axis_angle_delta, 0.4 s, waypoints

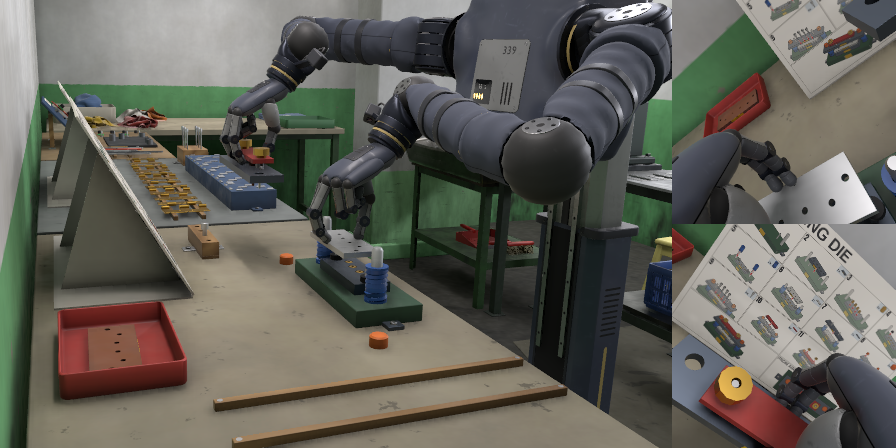R 462 -230 178, -1 0 -100, 99 -10 -1, 26, tips 16 26 124, 24 67 125, 5 66 125, -10 42 56, -22 42 51. L 423 35 100, 2 1 -100, -100 3 -2, 37, tips 12 -21 124, 24 -72 125, 7 -76 125, -10 -43 56, -22 -41 51. Base. Camera 917 945 352, -46 -86 -23, -89 46 3

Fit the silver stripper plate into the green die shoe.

right position: -0.2 0.1 0.6; rotation: -0.21 -0.98 -0.04 0.3; gripper: 1.1; thumb: 0.6 4.5 -2.2; index: -0.3 -2.3 -0.9; middle: 0.0 -2.3 -1.1; ring: 0.0 0.0 0.0; little: 0.1 -0.1 0.1
left position: -2.2 0.0 0.2; rotation: 0.25 0.96 0.10 0.2; gripper: 2.3; thumb: 0.7 -3.9 -1.6; index: -0.2 1.9 -0.5; middle: -0.2 2.1 -0.8; ring: 0.0 0.1 0.0; little: 0.1 0.1 0.0
base: 0.0 0.0 0.0
